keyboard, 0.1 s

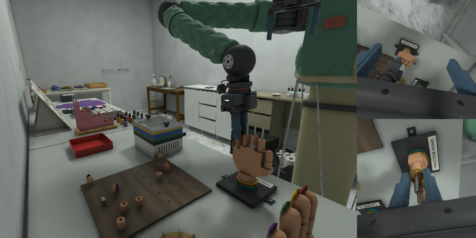R 181 196 535, 6 100 -7, 79 0 61, 23. L 354 -94 649, 0 100 0, 75 0 -66, 110. Base. Camera 1167, 0 27 96, 100 2 0

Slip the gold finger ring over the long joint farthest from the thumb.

R> f8 x23
